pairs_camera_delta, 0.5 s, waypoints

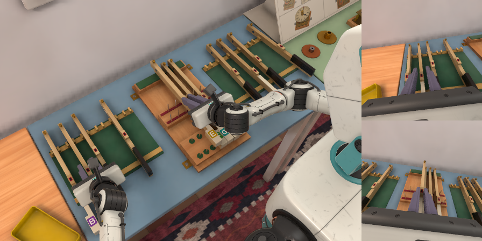R 24 -67 1080, -46 -26 85, 82 -49 30, 12. L -281 136 1007, -46 -22 86, 81 -49 31, 29. Base. Camera 1870, 0 -53 -85

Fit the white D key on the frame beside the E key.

R: position x=+0 y=+6 z=+11 rotation rx=+0.1 ry=+0.0 rz=+0.0 grip=-12 | L: position x=-5 y=+4 z=+11 grip=+1 | base forward=+0 left=+0 turn_left=+0.0
